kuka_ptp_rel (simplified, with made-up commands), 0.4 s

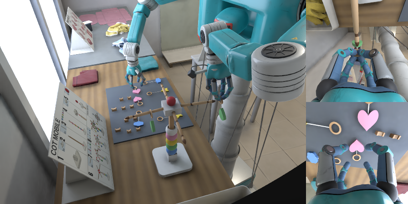R joints 46 65 -86 93 -110 51 -89, 374 -398 68, 0 0 -100, 70 -72 0, 56, tips 0 -35 123, 34 0 123, 0 35 123, -34 0 123. L joints 77 39 -81 133 -94 99 49, 256 160 298, -5 27 -96, 49 -83 -26, 6, tips 0 10 122, 10 0 122, 0 -10 121, -9 0 122. Torso joints 638. Base. Camera 706 624 771, -31 -72 -62, -90 43 -6

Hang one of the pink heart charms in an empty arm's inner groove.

R: PTP_REL {A1 -2.62, A2 -5.08, A3 -0.63, A4 -7.45, A5 -0.86, A6 -3.24, A7 -1.92}
R: GRIP(56.1)
L: PTP_REL {A1 -0.64, A2 3.76, A3 2.87, A4 -3.51, A5 -2.41, A6 -3.88, A7 -7.87}
L: GRIP(0.0)
